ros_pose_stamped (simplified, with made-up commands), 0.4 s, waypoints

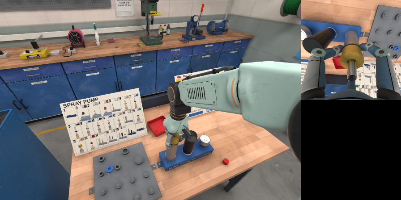R 416 125 172, 1 1 -100, 3 100 1, 39, tips 0 -28 145, 28 15 146, -17 14 145. Base. Camera 64 212 669, 78 2 -63, 3 -100 0
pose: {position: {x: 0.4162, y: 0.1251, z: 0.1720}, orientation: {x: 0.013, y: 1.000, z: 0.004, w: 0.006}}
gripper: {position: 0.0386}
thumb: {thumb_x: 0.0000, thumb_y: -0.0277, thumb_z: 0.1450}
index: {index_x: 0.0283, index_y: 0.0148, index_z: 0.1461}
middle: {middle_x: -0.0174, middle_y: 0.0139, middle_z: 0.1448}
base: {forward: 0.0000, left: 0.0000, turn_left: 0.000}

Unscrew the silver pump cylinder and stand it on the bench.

pose: {position: {x: 0.4108, y: 0.1262, z: 0.1721}, orientation: {x: -0.411, y: 0.912, z: 0.000, w: 0.007}}
gripper: {position: 0.0238}
thumb: {thumb_x: 0.0000, thumb_y: 0.0021, thumb_z: 0.1295}
index: {index_x: -0.0074, index_y: -0.0172, index_z: 0.1180}
middle: {middle_x: 0.0146, middle_y: 0.0038, middle_z: 0.1238}
base: {forward: -0.0001, left: 0.0001, turn_left: 0.000}
